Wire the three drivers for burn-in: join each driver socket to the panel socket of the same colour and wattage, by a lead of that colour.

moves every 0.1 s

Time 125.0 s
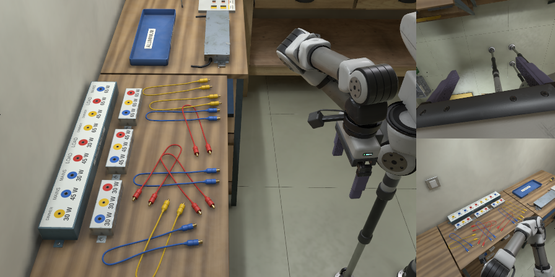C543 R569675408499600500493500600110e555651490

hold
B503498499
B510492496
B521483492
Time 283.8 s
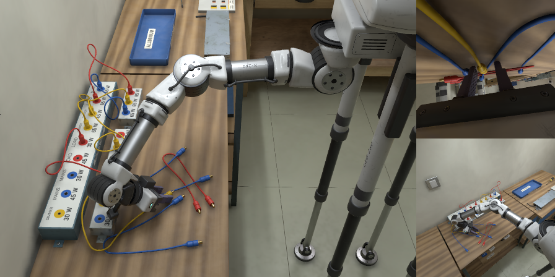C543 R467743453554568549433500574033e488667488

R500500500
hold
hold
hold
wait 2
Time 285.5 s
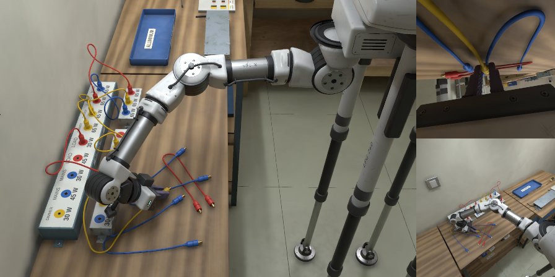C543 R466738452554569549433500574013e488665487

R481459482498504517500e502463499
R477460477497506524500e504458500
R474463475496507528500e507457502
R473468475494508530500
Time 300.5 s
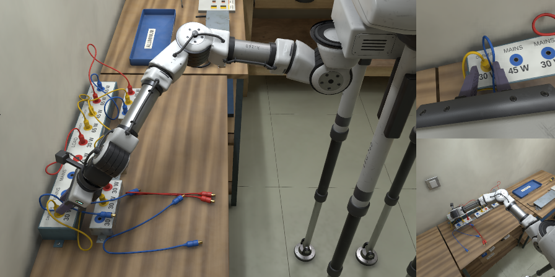C543 R404722430433574503504500600028e489651499

R536460501500500498500e510464517
R543457505499500491500e511471526
R548455509498501482500e510483531
R551456514497501474500e507496532
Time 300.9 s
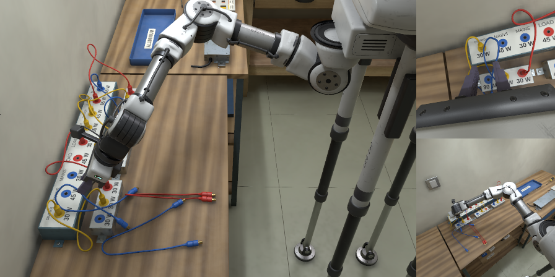C543 R422704432445584502505501600028e493639508

R554461516496501469500
R557476519496501467500
R560491520497502466500
R560509520497502466500e502515520
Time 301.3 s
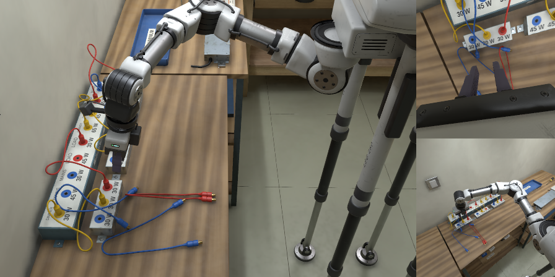C543 R445696439486599497508504600028e496640519

R558520519497502466500e500522518
R556526518497501466500e499526516
R555528518498501466500e500528516
R554531518498502466500e500532515
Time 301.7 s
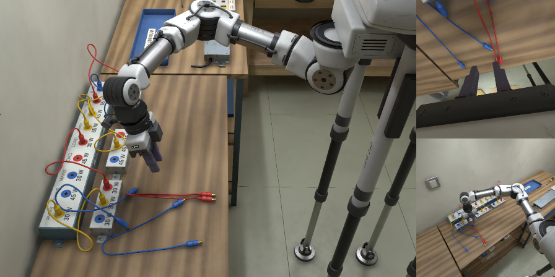C543 R468707447531595493512503599028e496649527

R552536517498502466500e500540514
R547543516498501468500e500547511
R541548513498501471500
R531547510499501478500
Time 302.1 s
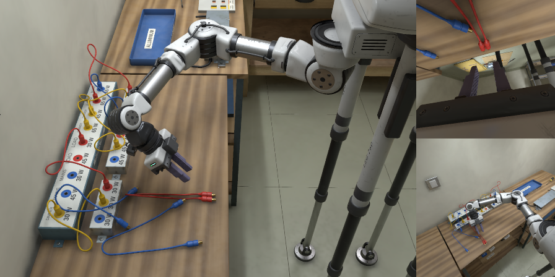C543 R486724453567574490515501599028e497666532

R522541507500500486500
R512525504500500494500e502518501
Re501504501
hold
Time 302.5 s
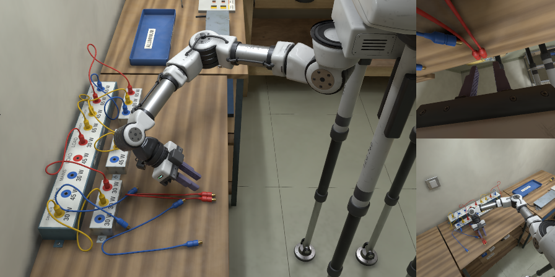C543 R490733454573568489515500599028e498676533

hold
hold
R502509498500500500504
R505518497
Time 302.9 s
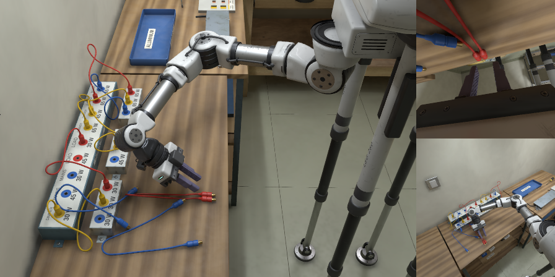C543 R490735454572568489515500599028e498676532

R505521497
R504517498
R503514499
R502512499
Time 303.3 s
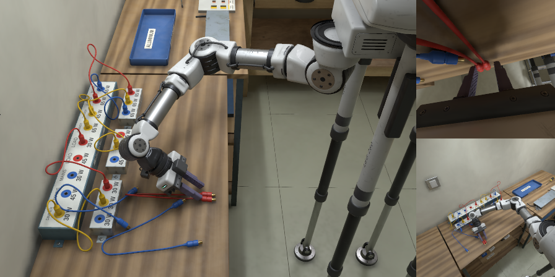C543 R492742453573568489515500599032e498681532

R502508500e500501500
R503504500
R506504500
R510504500
